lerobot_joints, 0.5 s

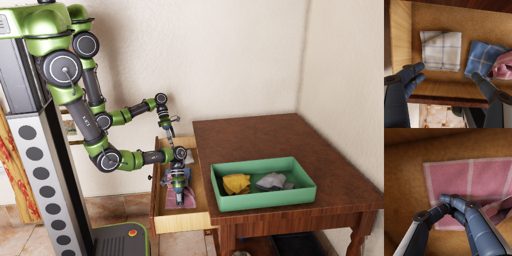R joints -27 7 69 -31 -99 -53, 433 -98 629, 1 2 -100, 13 99 3, 0, tips 0 8 139, 12 -7 142, -12 -7 142. L joints 23 -5 104 42 -106 67, 443 286 762, 21 -2 -98, -8 -100 0, 90, tips 0 54 146, 12 -53 147, -12 -52 147. Torso joints 601. Base. Camera 363 -1187 1542, 12 89 -43, 99 -16 -5
{"right_j1.pos": -27.4, "right_j2.pos": 6.9, "right_j3.pos": 69.0, "right_j4.pos": -31.1, "right_j5.pos": -98.9, "right_j6.pos": -53.3, "right_grip.pos": 0, "right_thumb_x.pos": 0.0, "right_thumb_y.pos": 8.2, "right_thumb_z.pos": 139.3, "right_index_x.pos": 11.5, "right_index_y.pos": -6.7, "right_index_z.pos": 141.8, "right_middle_x.pos": -11.5, "right_middle_y.pos": -6.7, "right_middle_z.pos": 141.8, "left_j1.pos": 23.4, "left_j2.pos": -5.0, "left_j3.pos": 103.8, "left_j4.pos": 41.9, "left_j5.pos": -105.9, "left_j6.pos": 66.7, "left_grip.pos": 71, "left_thumb_x.pos": 0.0, "left_thumb_y.pos": 54.2, "left_thumb_z.pos": 145.6, "left_index_x.pos": 11.5, "left_index_y.pos": -52.5, "left_index_z.pos": 146.9, "left_middle_x.pos": -11.5, "left_middle_y.pos": -52.3, "left_middle_z.pos": 146.9, "t1.pos": 600.6, "forward.pos": 0.0, "left.pos": 0.0, "turn_left.pos": 0.0}

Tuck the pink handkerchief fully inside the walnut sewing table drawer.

{"right_j1.pos": -23.0, "right_j2.pos": 4.0, "right_j3.pos": 72.3, "right_j4.pos": -32.8, "right_j5.pos": -97.0, "right_j6.pos": -57.2, "right_grip.pos": 0, "right_thumb_x.pos": 0.0, "right_thumb_y.pos": 25.4, "right_thumb_z.pos": 125.7, "right_index_x.pos": 11.5, "right_index_y.pos": -20.6, "right_index_z.pos": 132.9, "right_middle_x.pos": -11.5, "right_middle_y.pos": -21.5, "right_middle_z.pos": 132.4, "left_j1.pos": 23.4, "left_j2.pos": -5.0, "left_j3.pos": 103.8, "left_j4.pos": 41.9, "left_j5.pos": -105.9, "left_j6.pos": 66.8, "left_grip.pos": 71, "left_thumb_x.pos": 0.0, "left_thumb_y.pos": 54.0, "left_thumb_z.pos": 145.9, "left_index_x.pos": 11.5, "left_index_y.pos": -52.4, "left_index_z.pos": 147.0, "left_middle_x.pos": -11.5, "left_middle_y.pos": -52.7, "left_middle_z.pos": 146.9, "t1.pos": 600.5, "forward.pos": 0.0, "left.pos": 0.0, "turn_left.pos": 0.0}
